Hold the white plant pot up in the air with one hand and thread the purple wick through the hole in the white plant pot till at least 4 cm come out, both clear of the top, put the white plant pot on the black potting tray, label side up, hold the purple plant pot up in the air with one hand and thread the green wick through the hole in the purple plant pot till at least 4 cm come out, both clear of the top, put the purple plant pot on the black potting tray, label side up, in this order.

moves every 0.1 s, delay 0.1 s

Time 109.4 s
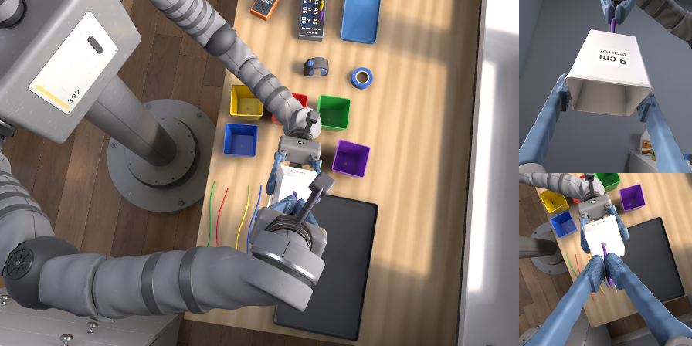C581 R515680267514592536593500465001e427645240 L518718275485435425402500519083e472766387

hold
hold
hold
hold
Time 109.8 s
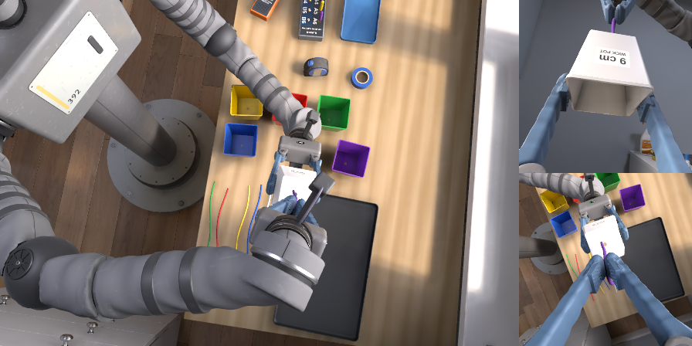C581 R515680267514592536593500465001e427645240 L518718275485435425402500519083e472766387

L499500502
L498500503
L497500504
L496500504
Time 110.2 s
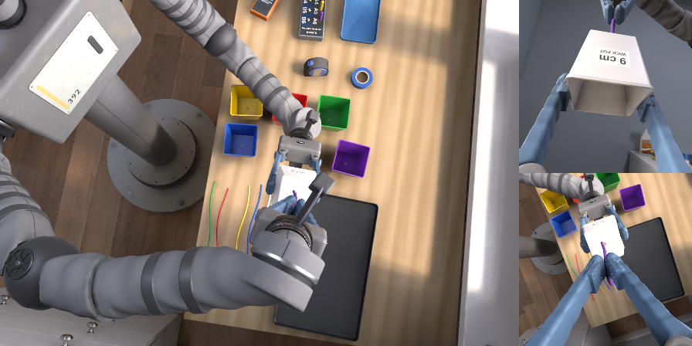C581 R515680267514592536593500465001e427645240 L518718276485435425402500519083e472766387

hold
hold
hold
hold
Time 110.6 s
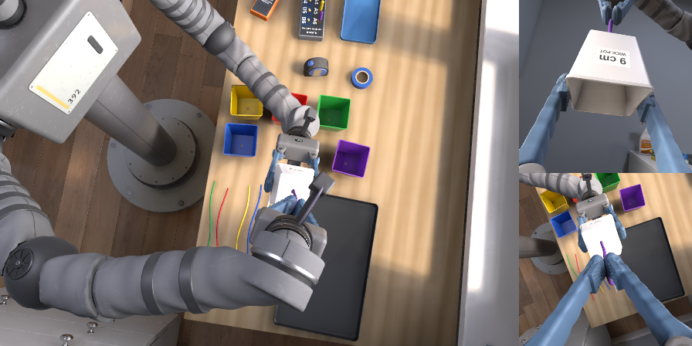C581 R515680267514592536593500465001e427645240 L517718277485435425402500519083e472766388

hold
hold
hold
hold
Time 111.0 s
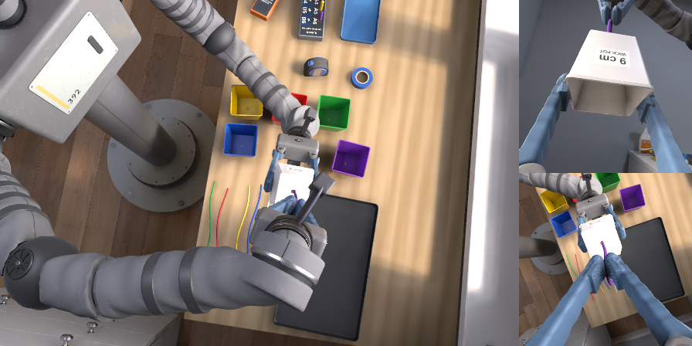C581 R515680267514592536593500465001e427645240 L517718277485435425402500519083e471766388

hold
hold
hold
hold
hold
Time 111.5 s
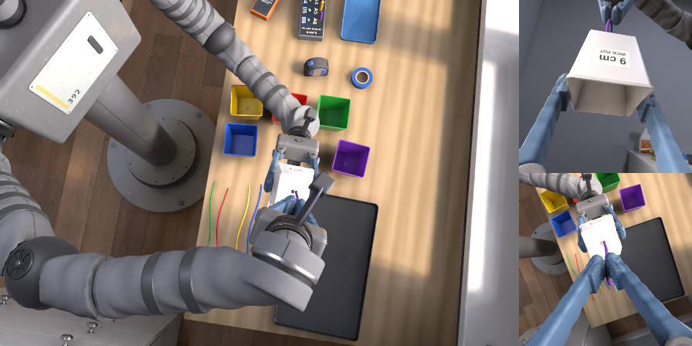C581 R515680267514592536593500465001e427645240 L517718277485435425402500519083e472766388

hold
hold
hold
hold
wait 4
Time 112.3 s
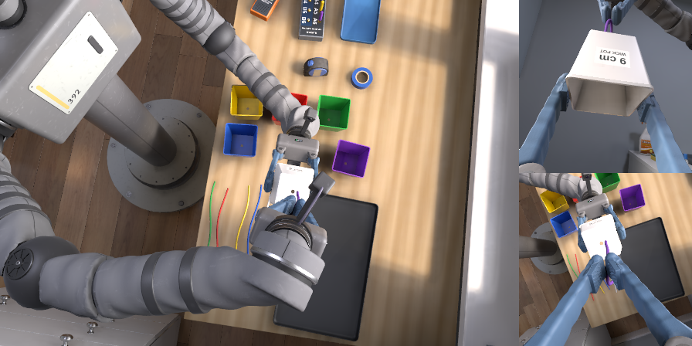C581 R515680267514592536593500465001e427645240 L517718277485435425402500519083e472766388

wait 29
L500498500
L500497500
L500495500
L500494500
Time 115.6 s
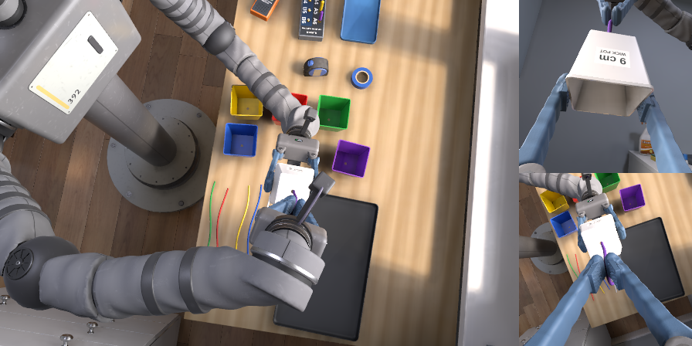C581 R515680267514592536593500465001e427645240 L517717277485435425402500519083e472766388

L500495500
hold
hold
hold
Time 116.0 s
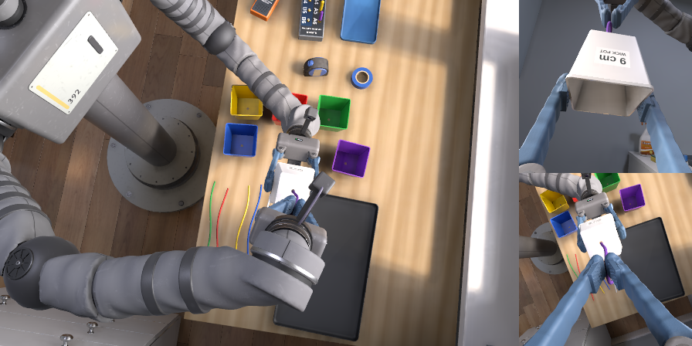C581 R515680267514592536593500465001e427645240 L517716277485435425402500519083e472766389

hold
hold
hold
hold
hold
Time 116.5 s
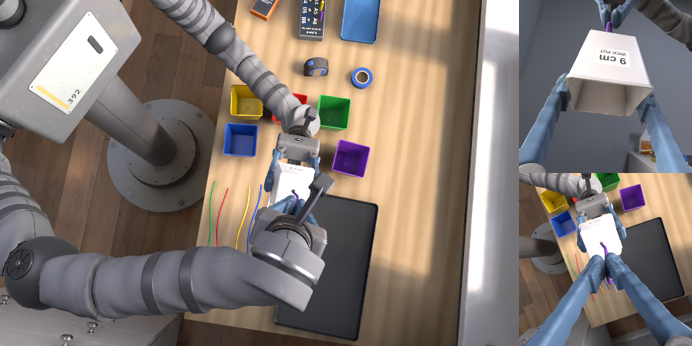C581 R515680267514592536593500465001e427645240 L517716277485435425402500519083e472766389

hold
L501503499
L502505498
L502505498
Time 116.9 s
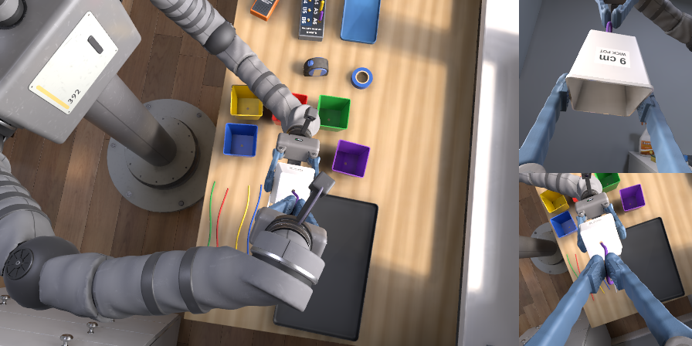C581 R515680267514592536593500465001e427645240 L517716277485435425402500519083e472766388

L501503499
hold
hold
hold
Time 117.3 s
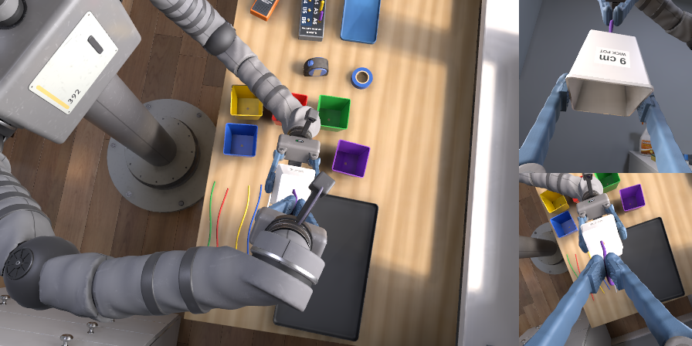C581 R515680267514592536593500465001e427645240 L517717276485435425402501519083e472766388

hold
hold
hold
hold
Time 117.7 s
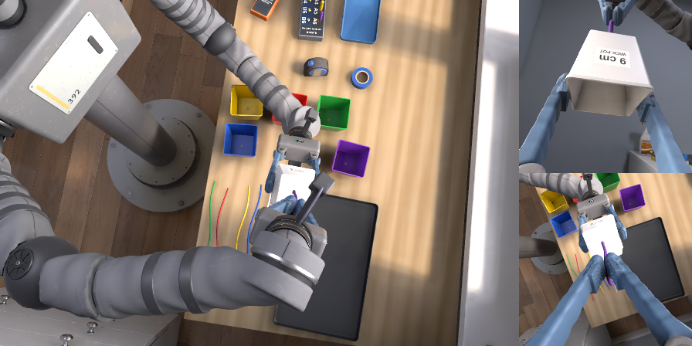C581 R515680267514592536593500465001e427645240 L517717276485435425402500519083e472766388

hold
hold
hold
hold
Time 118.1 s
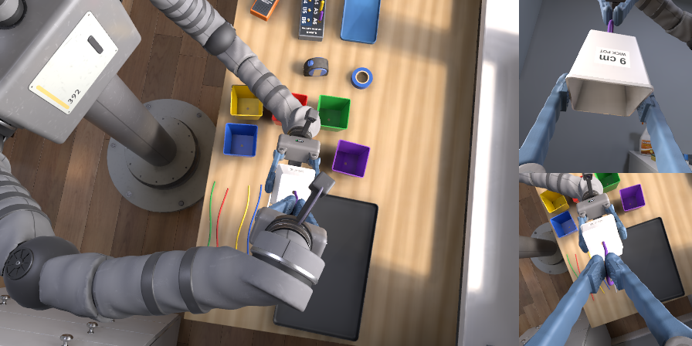C581 R515680267514592536593500465001e427645240 L517717276485435425402500519083e472766388

hold
hold
hold
hold
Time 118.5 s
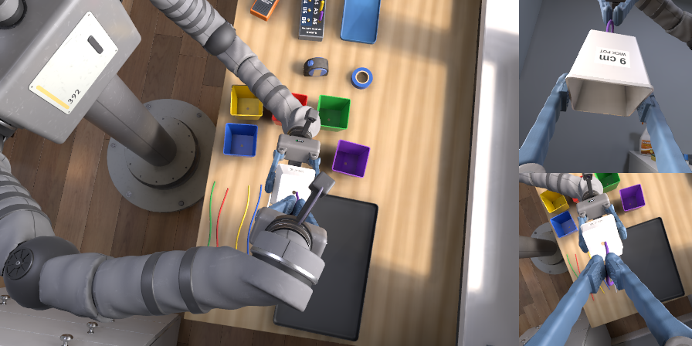C581 R515680267514592536593500465001e427645240 L517717276485435425402500519083e472766388

hold
hold
hold
hold
hold
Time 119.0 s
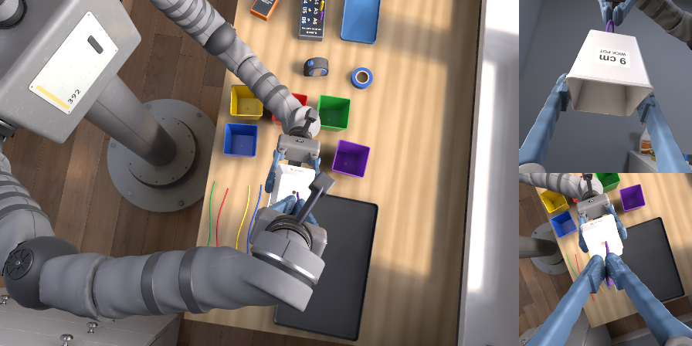C581 R515680267514592536593500465001e427645240 L517717276485435425402500519083e472766388

hold
hold
hold
hold
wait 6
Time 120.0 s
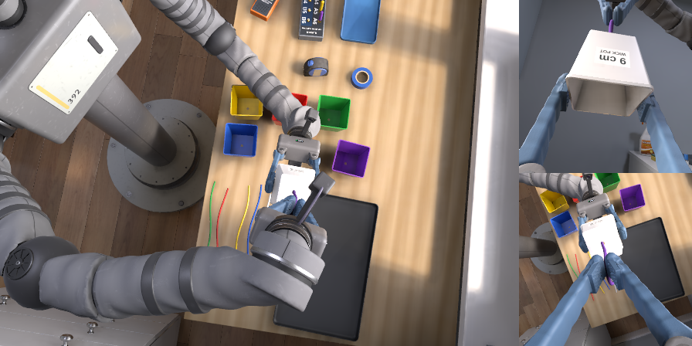C581 R515680267514592536593500465001e427645240 L517717276485435425402500519083e472766388

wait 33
L502501500
L504500500
L504499499
L502496499
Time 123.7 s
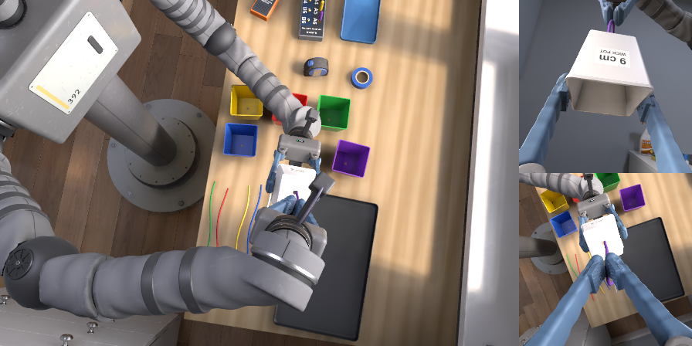C581 R515680267514592536593500465001e427645240 L518718276485435425402500519083e472766388

L501495499
L500495499
L500496499
hold
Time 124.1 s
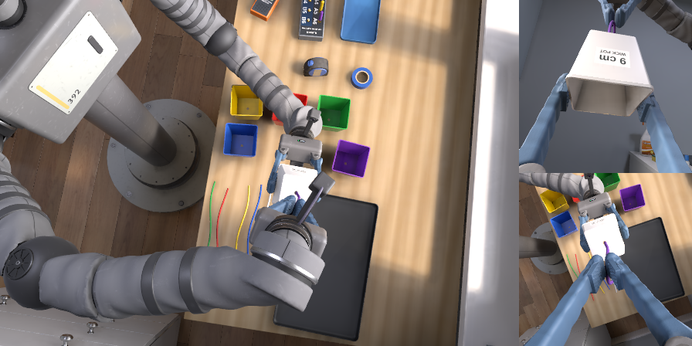C581 R515680267514592536593500465001e427645240 L518716276485435425402500519083e473766387

hold
hold
hold
hold
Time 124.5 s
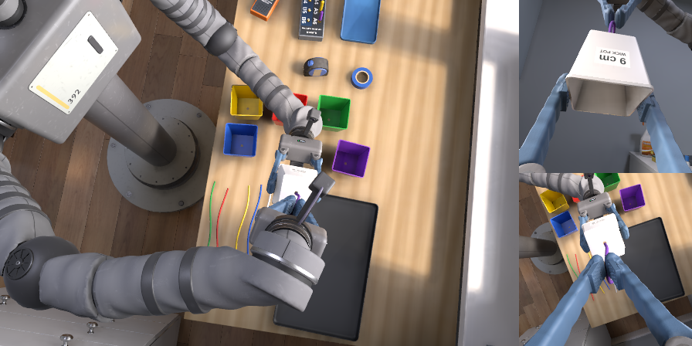C581 R515680267514592536593500465001e427645240 L518716276485435425402500519083e473766387

L500497502
L501495503
L502492505
L502490506
L502489507
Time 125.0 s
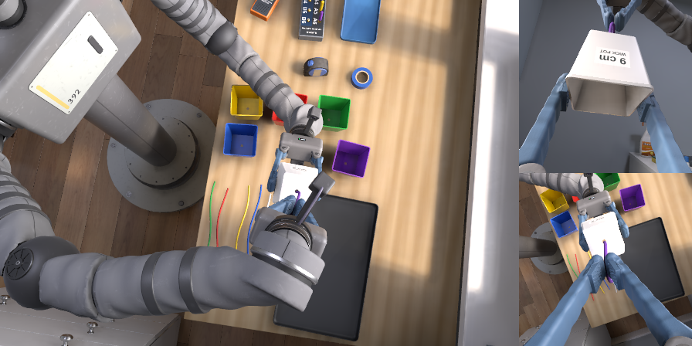C581 R515680267514592536593500465001e427645240 L518714277485435425402500519083e473765388

L502488507
L503490507
L503491506
L502493505
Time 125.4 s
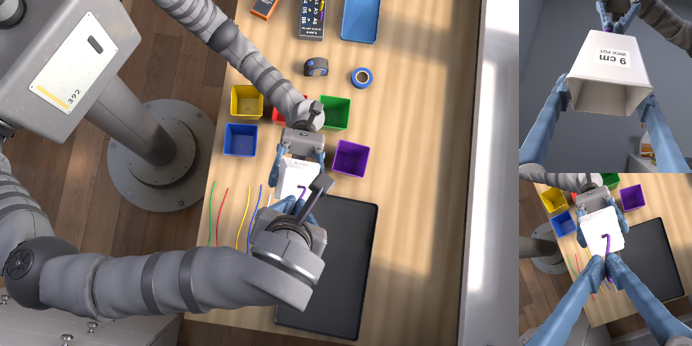C581 R515680267514592536593500465001e427645240 L519711279485435425402500519083e474765390

hold
hold
L500500500
hold
hold
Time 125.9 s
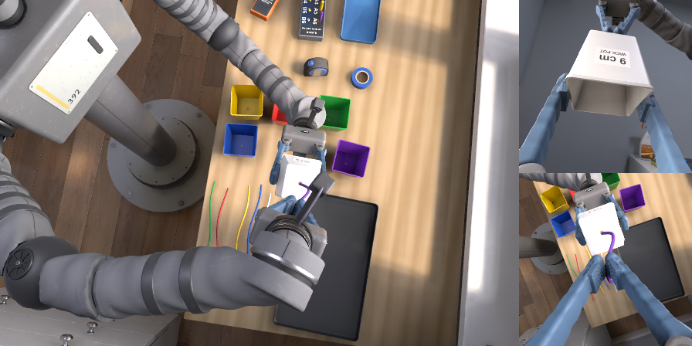C581 R515680267514592536593500464001e427645240 L519710280485435425402500519083e475765391

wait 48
L500500500500500500509
hold
hold
hold
L500500500500500500506
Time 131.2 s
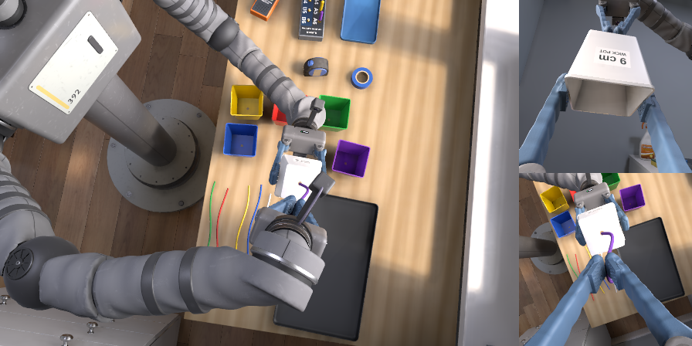C581 R515680267514592536593500465001e427645240 L519710280485435425402500519085e474765390

hold
hold
hold
hold
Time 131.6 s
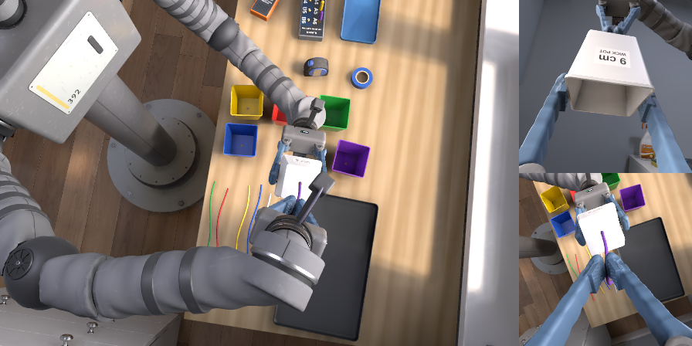C581 R515680267514592536593500465001e427645240 L519710280485435425402500519086e474765391

hold
hold
hold
hold
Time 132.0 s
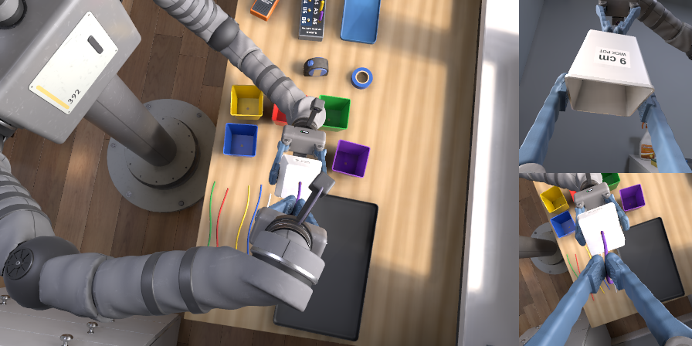C581 R515680267514592536593500465001e427645240 L519710280485435425402500519086e474765391

hold
hold
hold
hold
